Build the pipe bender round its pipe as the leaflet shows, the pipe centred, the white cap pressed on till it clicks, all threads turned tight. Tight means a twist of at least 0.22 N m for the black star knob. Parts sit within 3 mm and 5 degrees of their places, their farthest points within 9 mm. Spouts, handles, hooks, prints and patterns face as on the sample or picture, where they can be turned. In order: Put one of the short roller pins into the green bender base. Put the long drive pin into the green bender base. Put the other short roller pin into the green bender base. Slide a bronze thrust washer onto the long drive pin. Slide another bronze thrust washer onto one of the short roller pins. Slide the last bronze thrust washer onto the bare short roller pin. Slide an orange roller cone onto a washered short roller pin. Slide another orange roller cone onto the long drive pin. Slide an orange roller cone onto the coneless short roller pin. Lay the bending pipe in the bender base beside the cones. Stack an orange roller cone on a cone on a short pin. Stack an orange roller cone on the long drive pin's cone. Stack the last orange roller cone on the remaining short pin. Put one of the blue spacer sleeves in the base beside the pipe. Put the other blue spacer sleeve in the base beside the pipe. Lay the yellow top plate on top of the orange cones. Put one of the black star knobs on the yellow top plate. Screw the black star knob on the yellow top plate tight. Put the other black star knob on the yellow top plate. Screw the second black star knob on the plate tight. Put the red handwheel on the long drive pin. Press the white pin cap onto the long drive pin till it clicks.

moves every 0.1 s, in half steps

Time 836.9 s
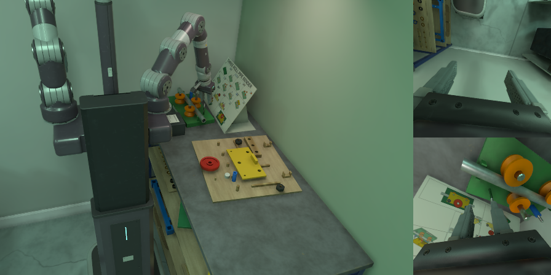C535 R519731671515596525414500551034e494615631 L341677619500600500405500467094e363585564

R543506381493526504500
R543506381493528504500
R541506380493528504500e538494442 Le500498500
R541504380494530506500e533498434 Le500498500
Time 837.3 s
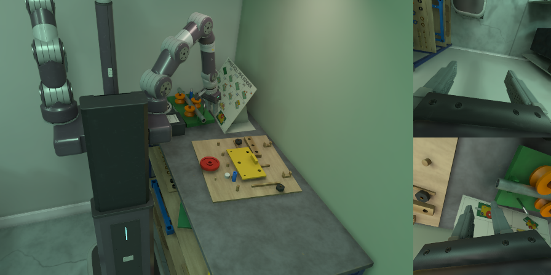C535 R527732648516597518425500566034e502612621 L341677619500600500405500467094e363585564

R540506378494532506500e533500431 Le500498500
R540504376494534506500e535500431 Le500496500
R538506374496536507500e537500429 Le499496501
R537506373496538507500e541498431
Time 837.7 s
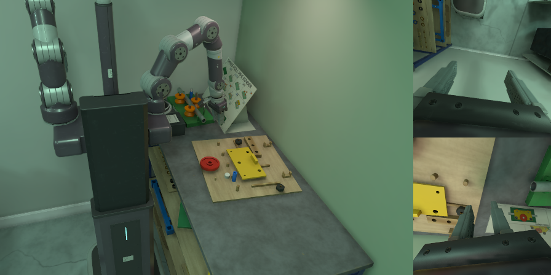C535 R535734624515598510444500583034e508612608 L341677619500600500405500467094e363585564

R535506374496540507500
R533506374496540507500
R530506374497540508500
R527506374499542507500
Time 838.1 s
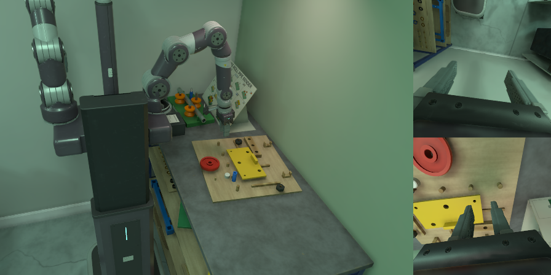C535 R541735604512599505465500594034e515612593 L341677619500600500405500467094e363584564

R527506377497542506500
R526506376497542506500
R524508377497540508500
R524512380499540510500
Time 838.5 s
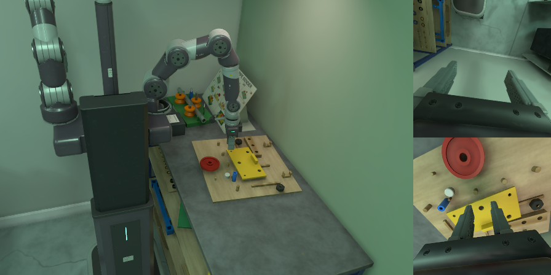C535 R548736576507600501497499600034e521613577 L341677619500600500405500467094e363584564

R526518381499538510500
R524526388499534507500
R523536395499532507500
R516544419499524504500
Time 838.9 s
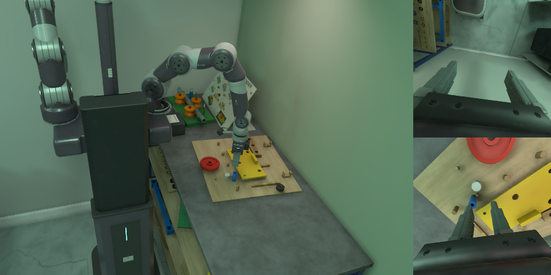C535 R553741557501600501518499598034e525621561 L341677619500600500405500467094e363584564

R509544449499514501500
R503530477499506501500
R500512492
R499500499499502499500
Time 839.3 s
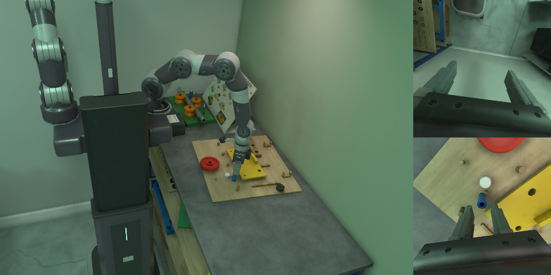C535 R555748550499600501525499597034e528627556 L341677619500600500405500467094e363584564

hold
R497498500
hold
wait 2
R497498503
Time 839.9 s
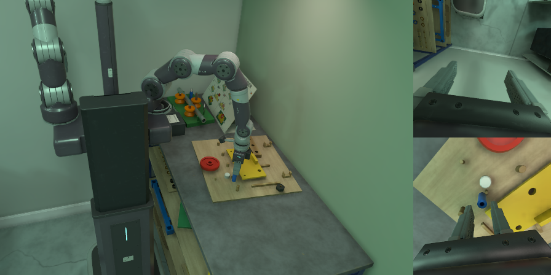C535 R555748550500600500525500597034e528627556 L341677619500600500405500467094e363584564

hold
hold
hold
R494512500
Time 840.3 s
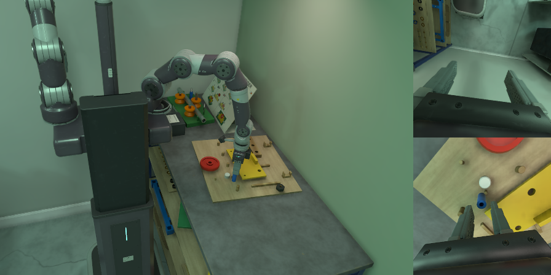C535 R554748550500600500525500597034e528627556 L341677619500600500405500467094e363584564

R490528501
R490538501
R496538501
R497528500
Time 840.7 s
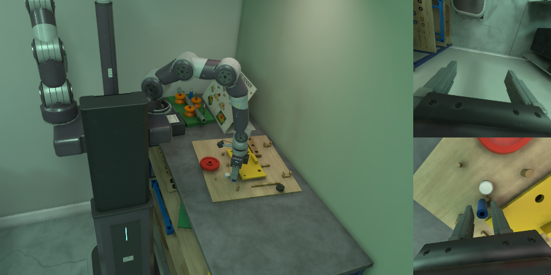C535 R553756550500600500525500597034e530633556 L341677619500600500405500467094e363584564

R497516500
R497504500
hold
R499496501500500500466
R497498500
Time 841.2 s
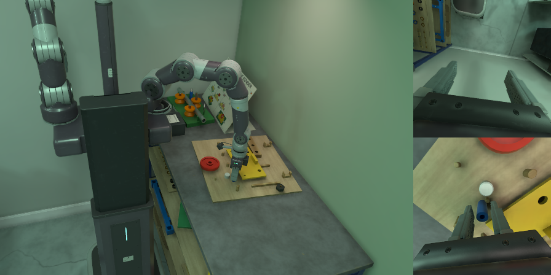C535 R553757550500600500525500597034e531635555 L341677619500600500405500467094e363584564

hold
hold
hold
hold
R499494501
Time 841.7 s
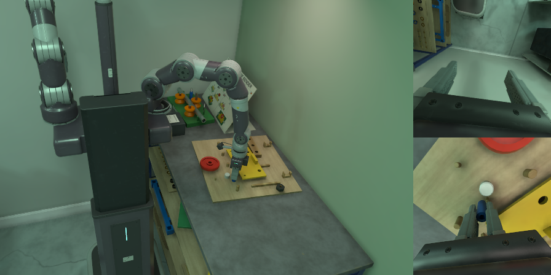C535 R553757550500600500525500597020e531635555 L341677619500600500405500467094e363584564

R499472501
R499450504
R490442527500494500500
R483444554500484500500
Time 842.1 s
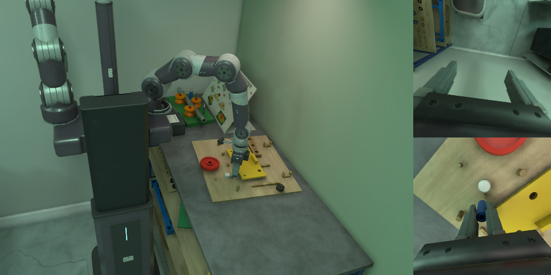C535 R553749552500600500524500597020e528628557 L341677619500600501405500467094e363584564

R476452581500474500500
R473460600500470500500
R470468612501466501500
R469472613501462501500
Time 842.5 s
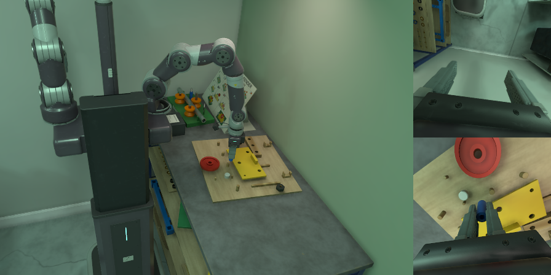C535 R548741571501600499504501600020e525619572 L341677619500600500405500467094e363584564

R467474612501460501500
R469476610501460501500
R469478610501460501500
R470478609503460500500
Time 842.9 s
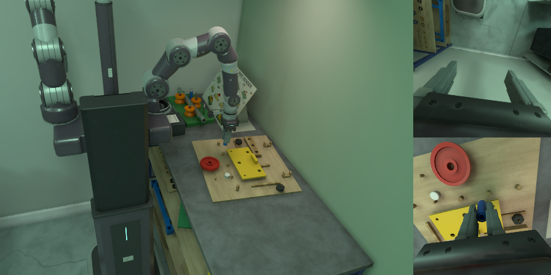C535 R542736594500600499476501597020e519614588 L341677619500600500405500467094e363584564

R469478610503460500500
R470478612501460501500
R470478612501462501500
R469478613501462501500
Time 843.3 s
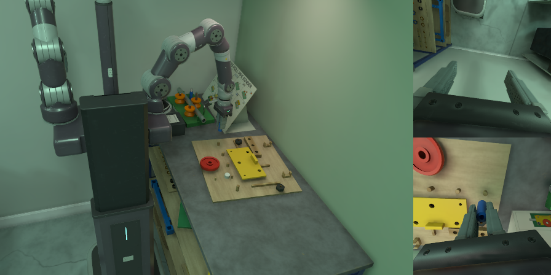C535 R536732617500600499449501586020e512612603 L341677619500600500405500467094e363584564

R470480612503464500500
R470484612503466500500
R469488613501468501500
R470494609501470501500
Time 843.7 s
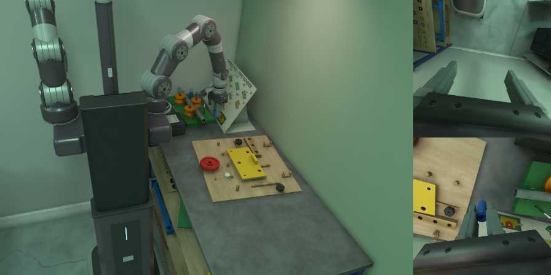C535 R529729640500600499430501572020e504613616 L341677619500600500405500467094e363584564

R474504590501476501500
R482512566503482500500
R490510535503490500500
hold
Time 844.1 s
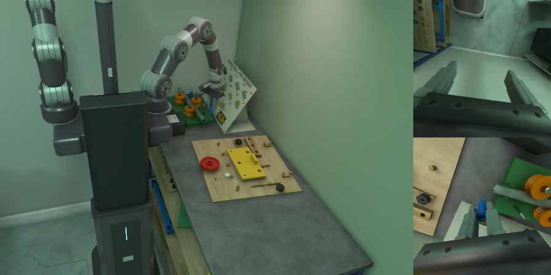C535 R525731654500600499422500562020e501617624 L341677619500600500405500467094e363584564

hold
hold
hold
hold
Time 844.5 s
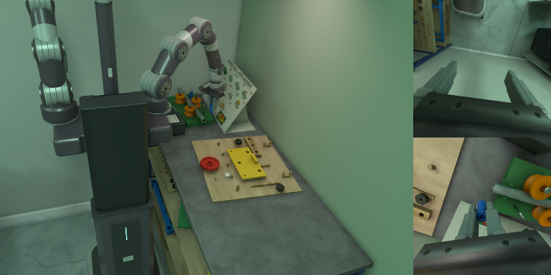C535 R525731655500600500421500562020e501617624 L341677619500600500406500467094e363584564

B504500500
B515500500
R497498500 B530501500
B543501500
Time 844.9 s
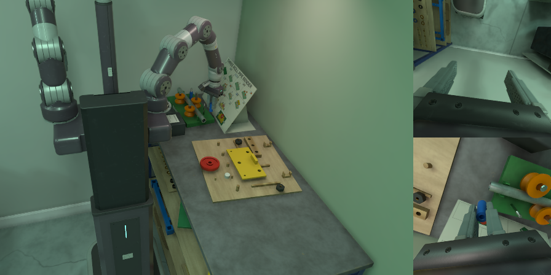C535 R524730659499600501421499562020e499617629 L340676622499600501406500467094e361584570

B550501499
B551501499
B545501500
B534500500
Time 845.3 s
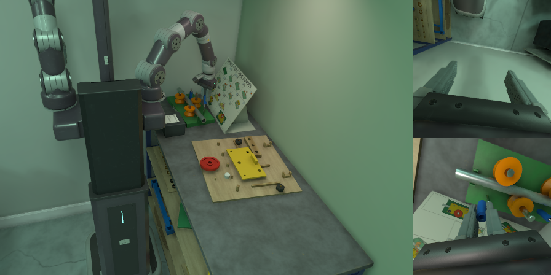C535 R516731681500600499421500562020e493617648 L331678645500600500405500467094e354584588

B518500500
hold
hold
hold
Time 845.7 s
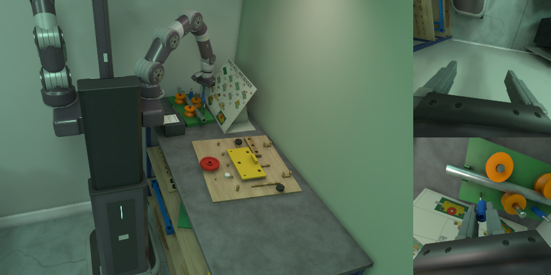C535 R515731683499600500421499562020e491617652 L331677647500600501405500467094e353584592

hold
hold
hold
hold
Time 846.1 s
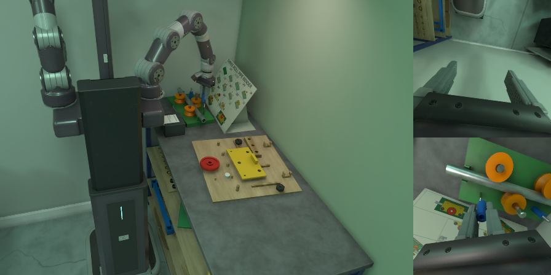C535 R515731684500600500421500562020e491617652 L330677648500600500405500467094e353584593

hold
hold
hold
R504506499
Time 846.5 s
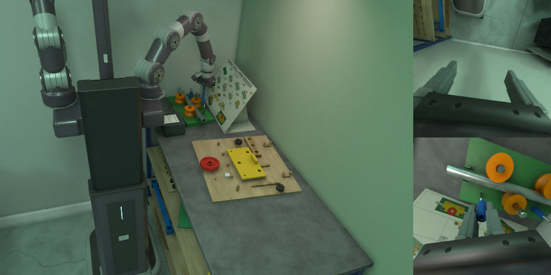C535 R515731683499600500421500562020e491617652 L330677647500600500405500467094e353584593

R507514499
R506516497
R501514496501500499500
R500518497
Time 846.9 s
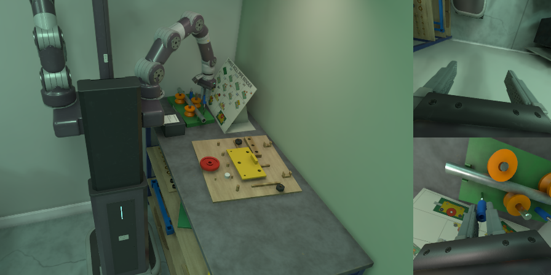C535 R517734683500600500421500562020e493620653 L330677648500600500405500467094e353584593

R499526496
R497542497
R499554499
R497558497
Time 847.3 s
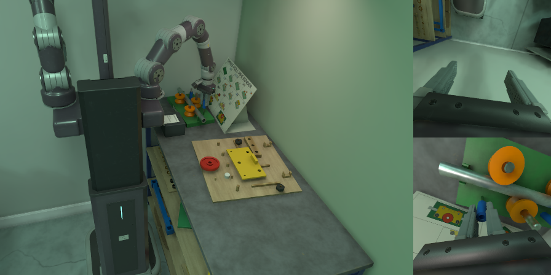C535 R516741683500600500421500562020e495627656 L330677648500600500405500467094e353584593

R500554497
R500538497
R499522496
hold
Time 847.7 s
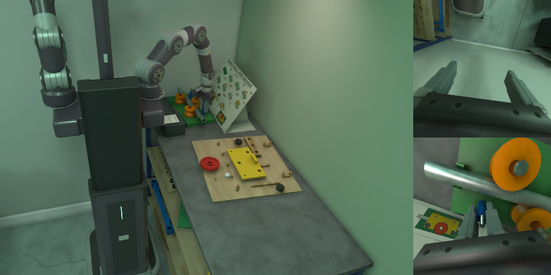C535 R517752683500600500421500562020e497634658 L330677648500600500405500467094e353584593

hold
R499498496
hold
R499498496500500500512
hold
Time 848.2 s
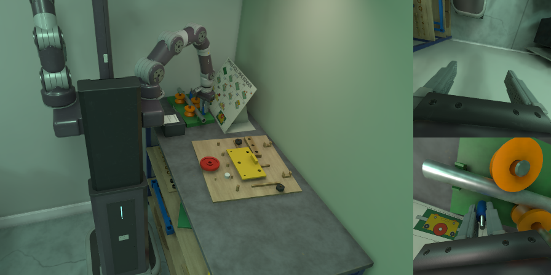C535 R517753683500600500421500562021e497634658 L330677648500600500405500467094e353584593

hold
R499498499
R499492499
R499468499
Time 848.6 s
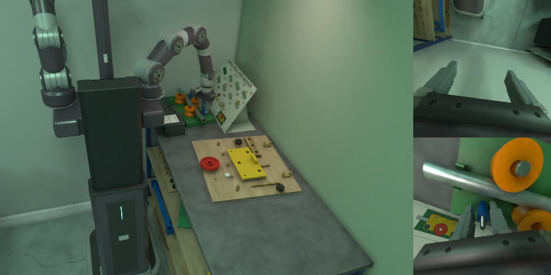C535 R517753683500600500421500562032e497634658 L330677648500600500405500467094e353584593

R500442497
R503426492500504500500
R507424484500510500500
R517444469500520500500
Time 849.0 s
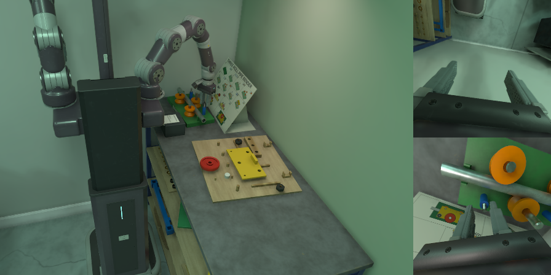C535 R517739682500600501423500564032e494623653 L330677648500600500405500467094e353584593

R527470453500528500500
R534488443499536501500
R537492441499538501500
R537496438499540499500
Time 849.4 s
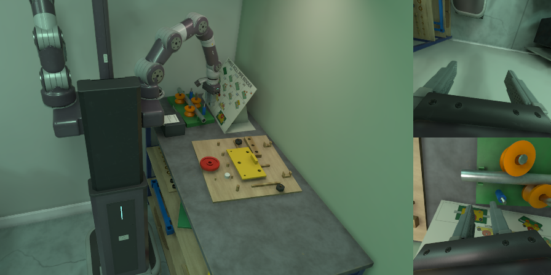C535 R524735672500600501440499580032e498619646 L330677648500600500405500467094e353584593

R534498438499538499500
R533498439499538499500
R534498441499540499500
R535502439499540499500
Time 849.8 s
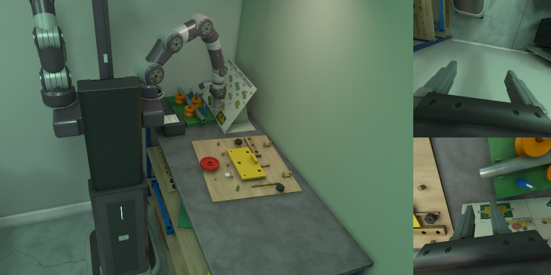C535 R532735660500600500465500594032e503618639 L330677648500600500405500467094e353584593

R535504439500538500500
R534502441500538500500
R534502441499538499500
R534502441499538499500
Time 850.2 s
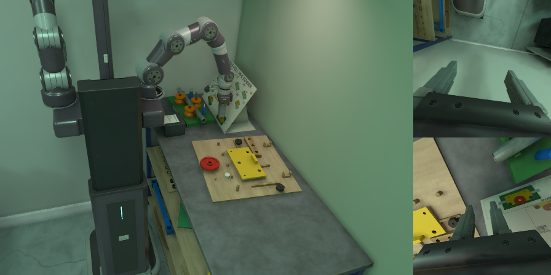C535 R538736649500600500489500599032e509619631 L331677648500600500405500467094e353584593

R534502441499540499500
R535502439499540499500
R535504439499538499500
R535504439499538499500
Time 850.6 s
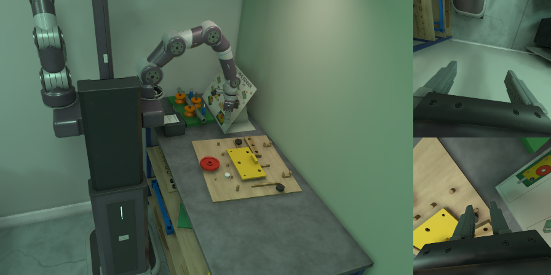C535 R547737635500600500521500598032e513621623 L330677648500600500405500467094e353584593

R535504439499538499500
R535504439499538499500
R534504438499538499500
R535502436500538497500
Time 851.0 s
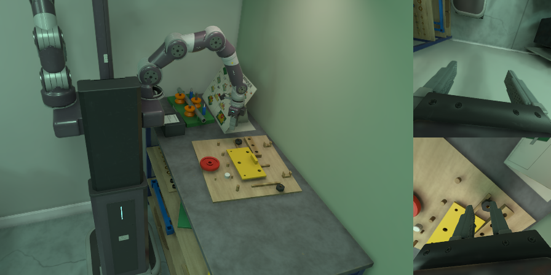C535 R555738622500600499547501588032e517624615 L330677648500600500405500467094e353584593

R535504436499538499500
R538504436499540499500
R538504434499540499500
R538504434499538499500
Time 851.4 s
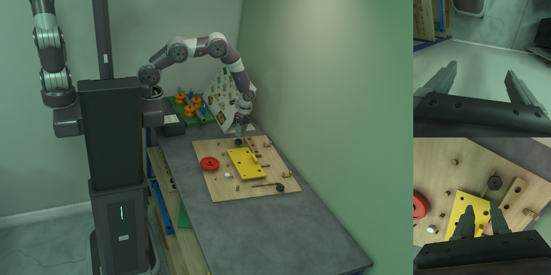C535 R563740609500600499570500571032e521628606 L330677647500600500405500467094e353584593

R538506434499538499500
R538510431499538499500
R538512431499538499500
R540516429497538497500
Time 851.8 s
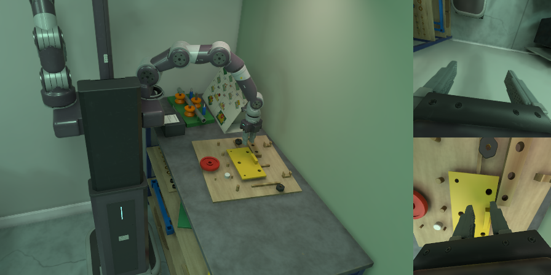C535 R571741597500600499585501553032e524634598 L330677647500600500405500467094e353584593

R540518432497538497500
R531522443499532499500
R521524459499522499500
R510516479499512499500
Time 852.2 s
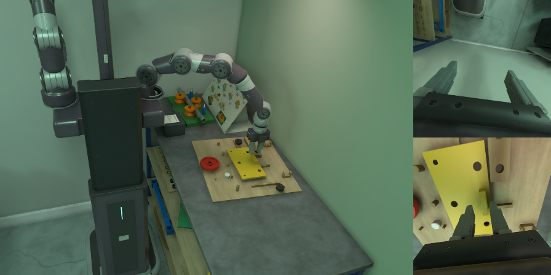C535 R578746583500600498595501530032e527644591 L331677647500600500405500467094e353584593

R503506494
hold
hold
hold
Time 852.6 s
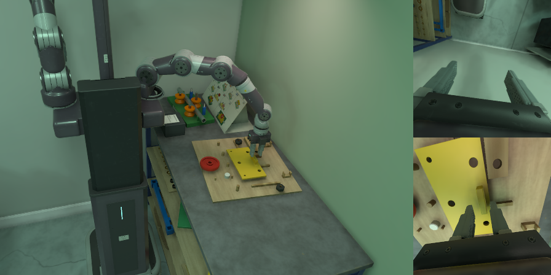C535 R579747582500600497596500527032e527646590 L330677647500600500405500467094e353584593

hold
R497512506500500497500
R496528510
R494540508
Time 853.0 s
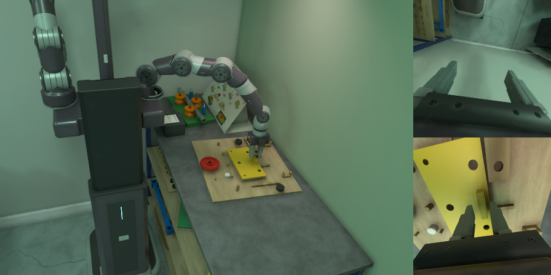C535 R579750583501600497596499527032e527647591 L330677647500600501405500467094e353584593

R497538503
R499528501
R499516501
hold
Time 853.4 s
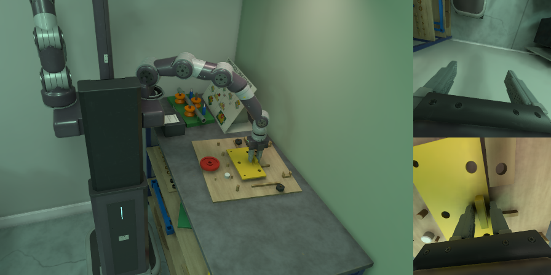C535 R579757583501600497596499527032e528653591 L331677647500600500405500467094e353584593

hold
R497498500500500500468
hold
hold
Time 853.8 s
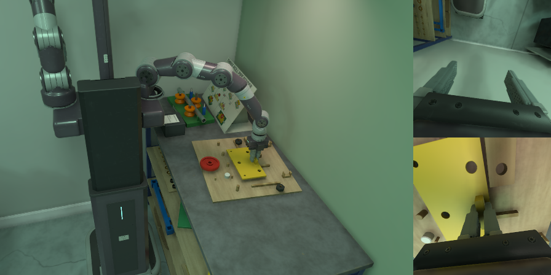C535 R579757583501600497596499527014e528653591 L330677647500600500405500467094e353584593

hold
R499494499
R499470499
R496444501500498500500
R482436516500488500500
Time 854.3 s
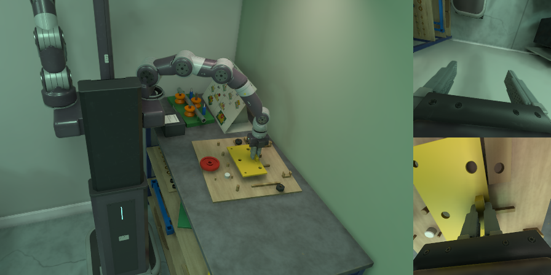C535 R579753583502600498596499527014e528648591 L331677647500600500405500467094e353584593

R462442530500476500500
R448454541500468503500
R442462547500464503500
R441472551500462503500
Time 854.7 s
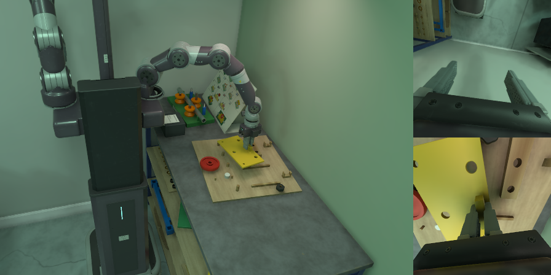C535 R570744591503600498588498547014e523635595 L330677647500600501405500467094e353584593

R441476551500462503500
R442478550500462503500
R442480547500460503500
R443480545500460503500
